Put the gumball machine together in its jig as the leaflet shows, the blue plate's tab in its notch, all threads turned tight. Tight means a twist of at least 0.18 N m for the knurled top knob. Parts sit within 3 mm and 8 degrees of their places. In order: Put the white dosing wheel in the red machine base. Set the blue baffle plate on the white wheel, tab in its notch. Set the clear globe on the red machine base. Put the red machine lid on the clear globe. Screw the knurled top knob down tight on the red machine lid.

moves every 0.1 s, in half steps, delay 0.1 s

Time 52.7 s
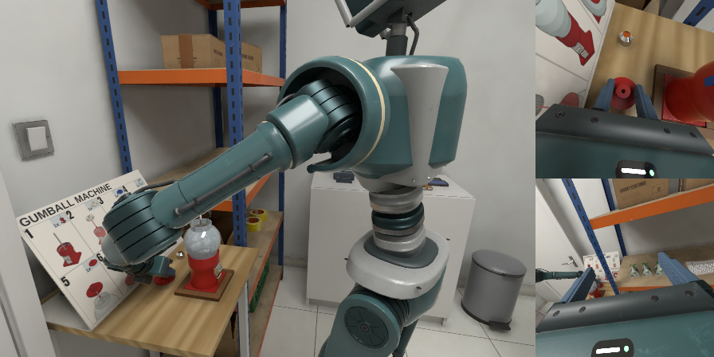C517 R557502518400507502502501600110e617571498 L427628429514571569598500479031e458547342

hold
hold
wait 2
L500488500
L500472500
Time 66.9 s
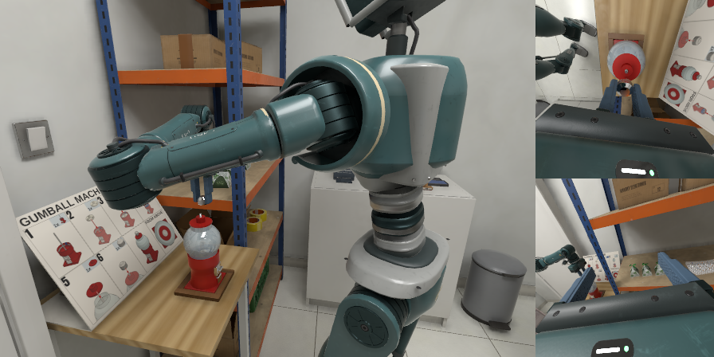C517 R557502518400507502502501600110e617571498 L458572427500600500408500539026e449532354

L500500500
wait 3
L496508493
L495514485
L494518483
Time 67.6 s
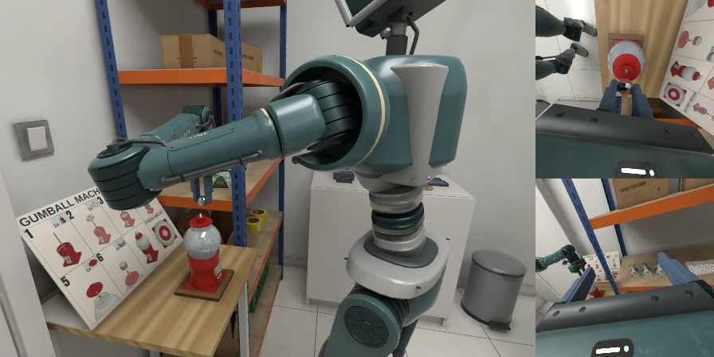C517 R557502518400507502502501600110e617571498 L458573427500600500408500539026e449532353

L494518483
L496514491
L497510497
L500508500
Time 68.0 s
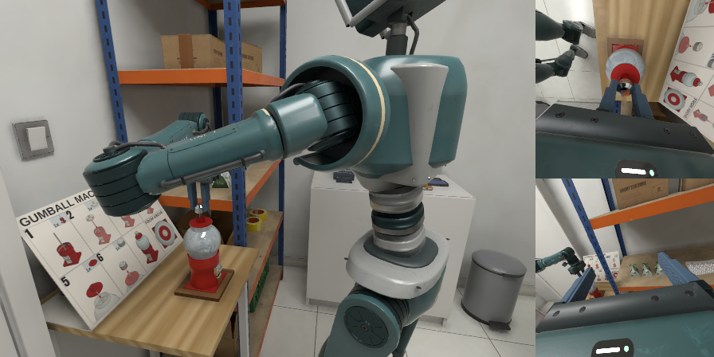C517 R557502518400507502502501600110e617571498 L456577424500600500408500539026e450532349

L500510500
L500512500
L500512500
L500508500
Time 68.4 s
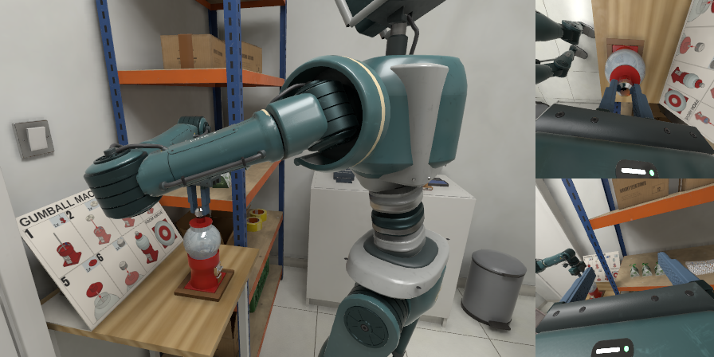C517 R557502518400507502502501600110e617571498 L456579424500600500408500539026e450533349

hold
L500504500500500500500
hold
L500504500500508500500
L500504500500550500500
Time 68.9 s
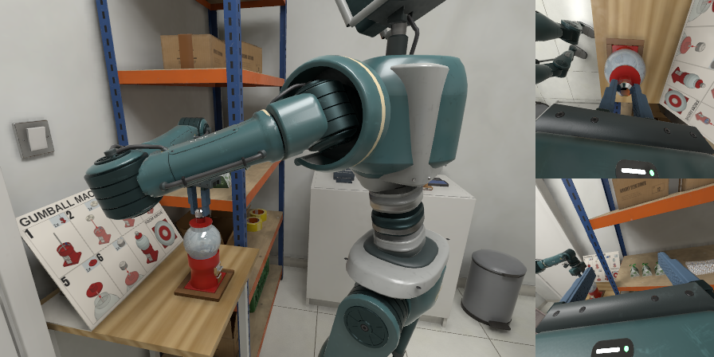C517 R557502518400507502502501600110e617571498 L456579424500600500408500540026e450533349

L500504500500594500500
L500504500500614502500
L500504500500618502500
L500504500500618500500
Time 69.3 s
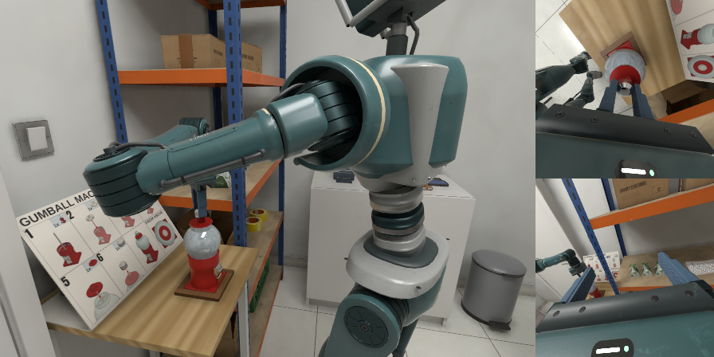C517 R557502518400507502502501600110e617571498 L456579424500600500455500589026e450532349

L500504500500616500500
L500504500500616502500
L500504500500618502500e498488498
L500504500500616500500
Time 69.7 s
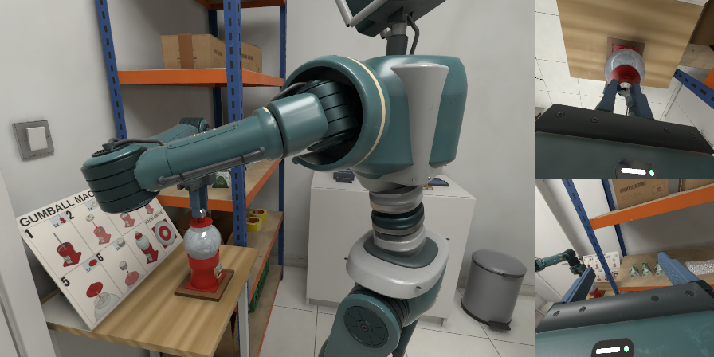C517 R557502518400507502502501600110e617571498 L456579424500600500541500591026e450531349

L500504500500616500500
L500504500500618500500
L500504500500618500500
L500504500500618502500
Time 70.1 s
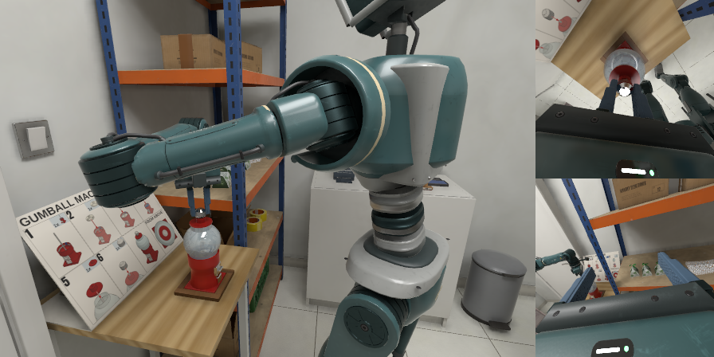C517 R557502518400507502502501600110e617571498 L456580424500600500596500526026e449529349

L500504500500618502500
L500504500498616502500e496486501
L500504500498616500500
L500504500500618500500
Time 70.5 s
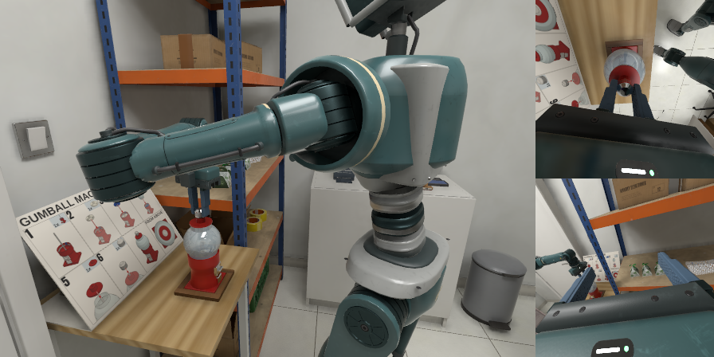C517 R557502518400507502502501600110e617571498 L456580424500600500581500442026e449527349

L500504500500618500500
L500504500500616500500
L500504500500618500500
L500504500500620502500
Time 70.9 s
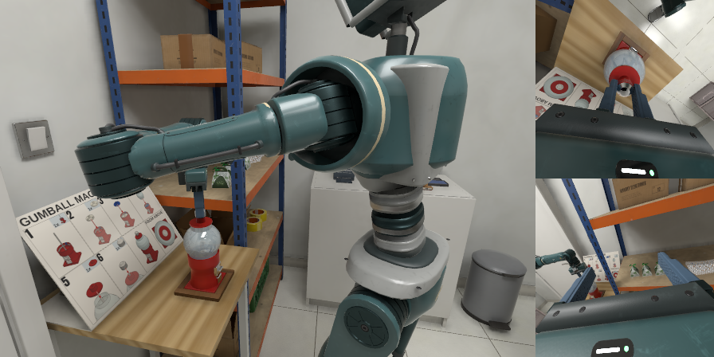C517 R557502518400507502502501600110e617571498 L456580424500600500506500400026e448526349

L500504500500618502500
L500504500500618500500
L500504500500618500500
L500504500500618500500e498490502
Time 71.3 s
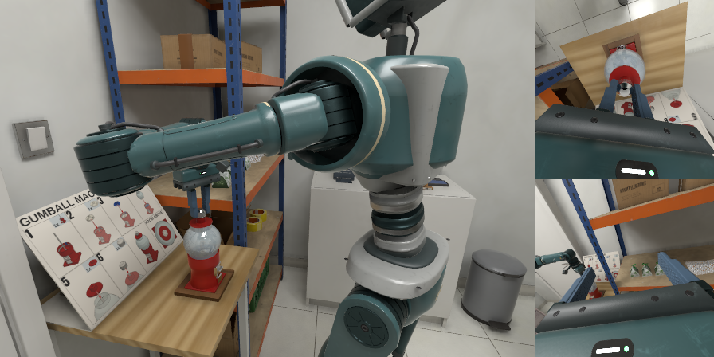C517 R557502518400507502502501600110e617571498 L456580424500600500426500433026e448525348

L500502500500610500500
L500502500500568502500
hold
L500502500500504500500
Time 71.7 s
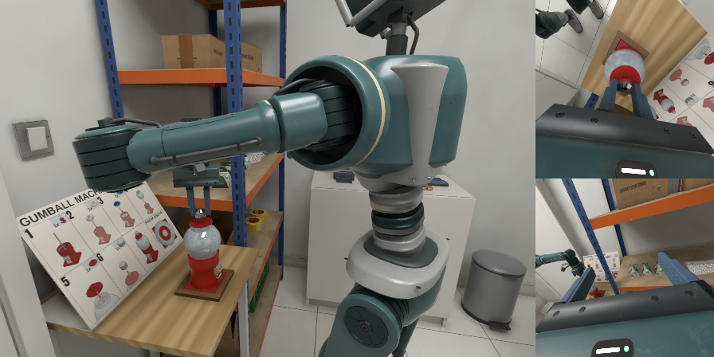C517 R557502518400507502502501600110e617571498 L456580424500600500401500489026e448523348

hold
hold
L500502500500454500510
L500502500500408500508
L500502500500392500500
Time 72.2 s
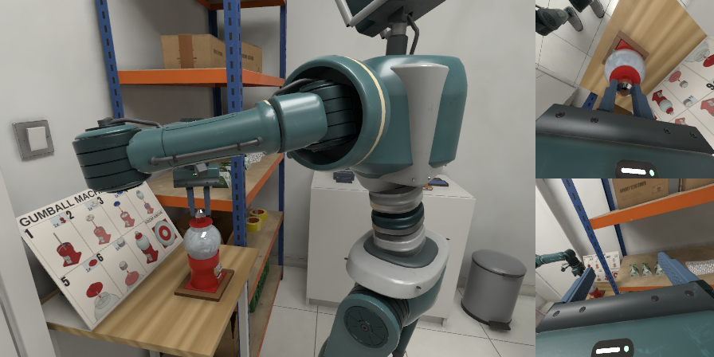C517 R557502518400507502502501600110e617571498 L456580424500600500403500476027e448524348

L500502500500390498500
L500500500500390498500
L500500502500390500500
L500500502500392500500e500502498
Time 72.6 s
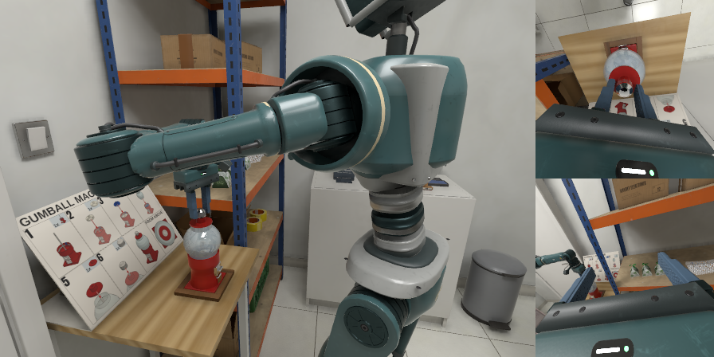C517 R557502518400507502502501600110e617571498 L456580424500600500453500412034e448525348

L500500500500390500500
L500500498500390500500
L500500500500390498500
L500500500502390500500
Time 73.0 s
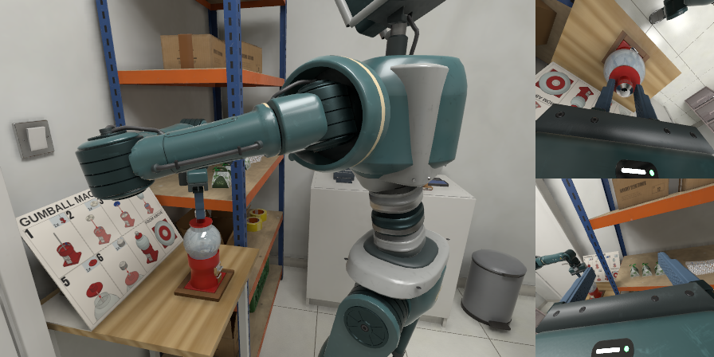C517 R557502518400507502502501600110e617571498 L456580424500600500534500406034e449526349

L500500500500390500500e500500500
L500500500500390500500
L500500500500390500500
L500500500500390500500
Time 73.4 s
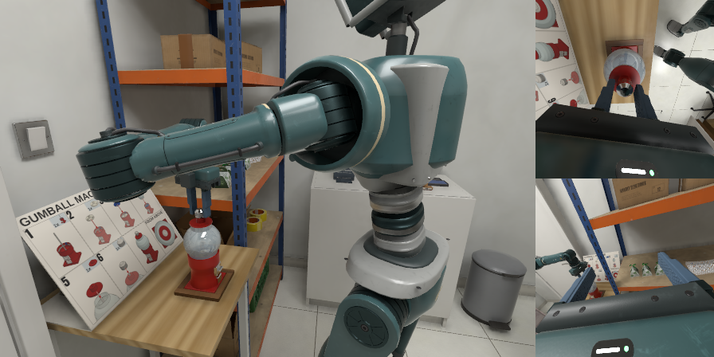C517 R557502518400507502502501600110e617571498 L456580424500600500593500462034e449527349

L500500500502390500500
L500500500502390500500
L500500500500392498500
L500500500500392498500
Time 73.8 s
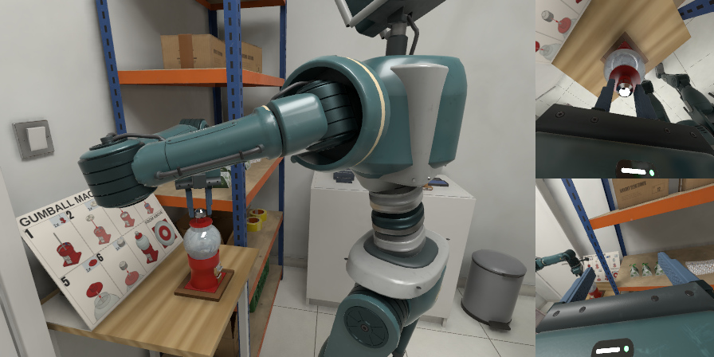C517 R557502518400507502502501600110e617571498 L456580424500600500589500545034e449529348

L500502500500390500500
L500500500500390500500e500502500
L500500500500392500500
L500500500500390500500
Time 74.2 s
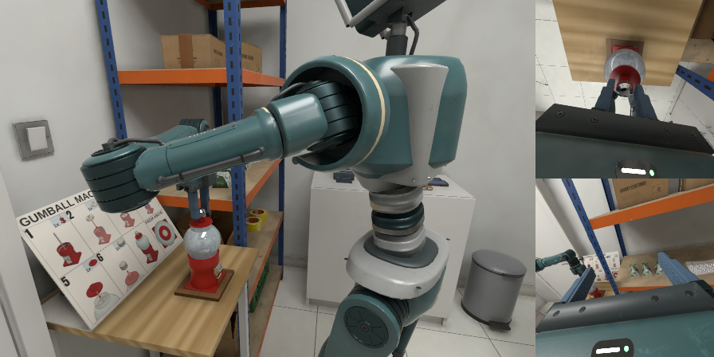C517 R557502518400507502502501600110e617571498 L456580424500600500527500596034e450531349

L500500500500390498500
L500500500500392498500
L500500500500406500466
L500500500500484500500
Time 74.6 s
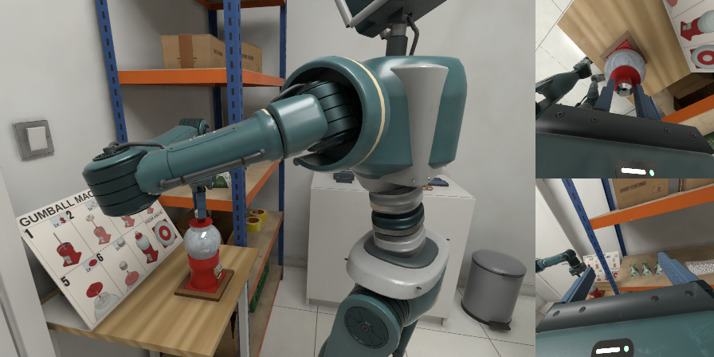C517 R557502518400507502502501600110e617571498 L456580424500600500446500584034e450532349

L500500500500566500500
L500500500500604500500
L500500500500610500500e498488498
L500500500500610500500
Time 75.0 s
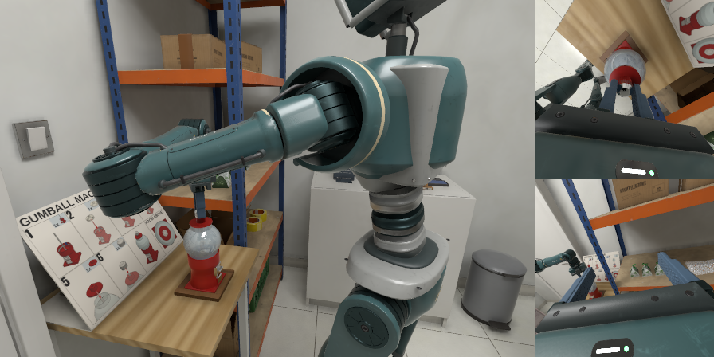C517 R557502518400507502502501600110e617571498 L456580424500600500472500596026e450532349

L500500500500610502500
L500500500500610502500
L500500500500610500500
L500500500500610500500
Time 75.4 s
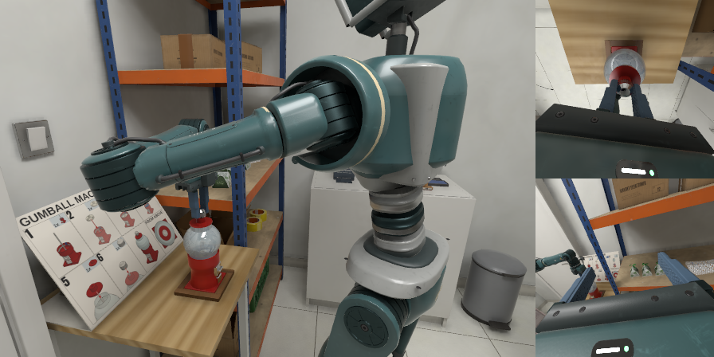C517 R557502518400507502502501600110e617571498 L456580424500600500553500585026e450530349

L500500500500610502500e496484501
L500500500500610502500
L500500500500610502500
L500500500500612502500
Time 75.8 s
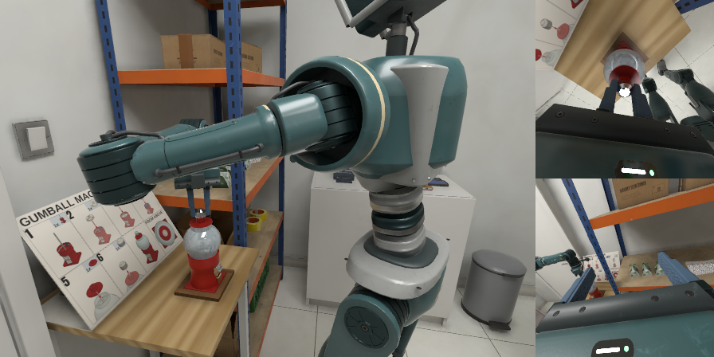C517 R557502518400507502502501600110e617571498 L456580424500600500599500517026e449528348

L500500500500610502500
L500500500498610502500
L500500500500610502500
L500500500500610502500
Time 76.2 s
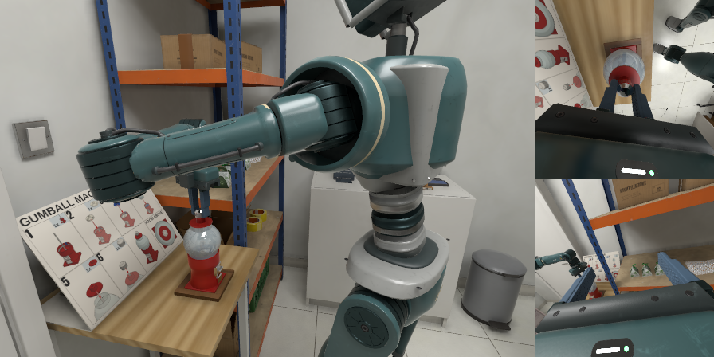C517 R557502518400507502502501600110e617571498 L456580424500600500578499437026e449527349

L500500500500612502500
L500498500500610502500
L500498500500608500500
L500498500500608500500e498488500
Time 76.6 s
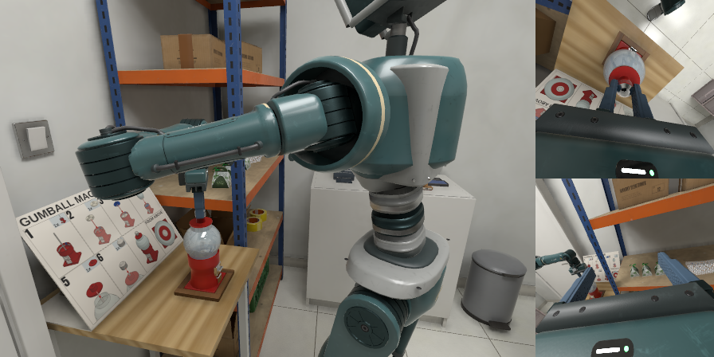C517 R557502518400507502502501600110e617571498 L456580424500600499504499400026e448526349

L500498500502610500500
L500498500500612500500
L500498500500612500500
L500498500500610500500
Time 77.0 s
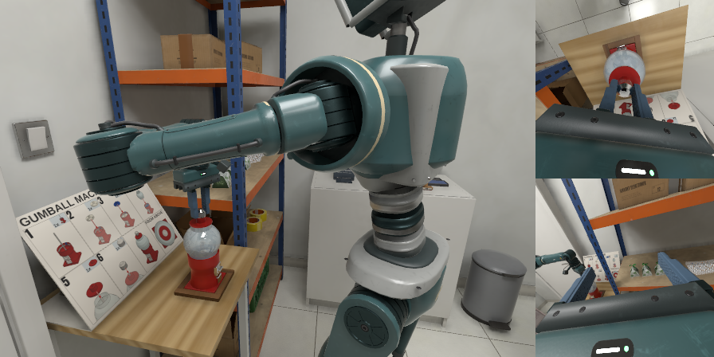C517 R557502518400507502502501600110e617571498 L456580424500600500429500430026e448524349

L500498500500602502500
L500498502500564500500
L500498502500520500500
hold
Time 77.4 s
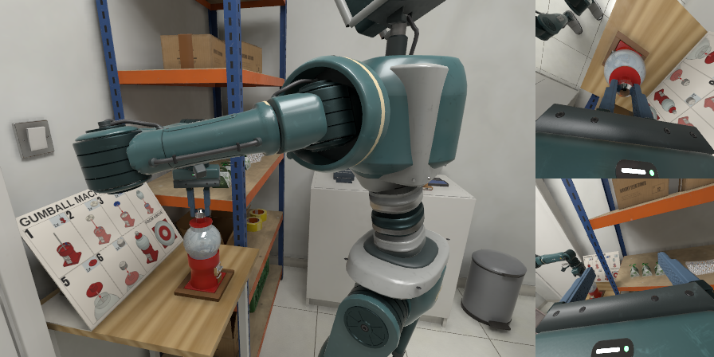C517 R557502518400507502502501600110e617571498 L456580424500600500400500492026e448524349

L500498500
L500498500502492500510
L500498500500454500508
L500500500500412500500
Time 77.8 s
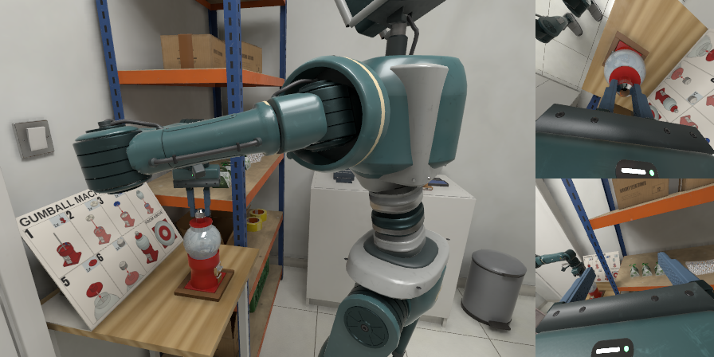C517 R557502518400507502502501600110e617571498 L456580424500600500400500491031e448524348

L500502500500394500500e500500500
L500502498500390498500
L500500500500388498500
L500500500500390500500
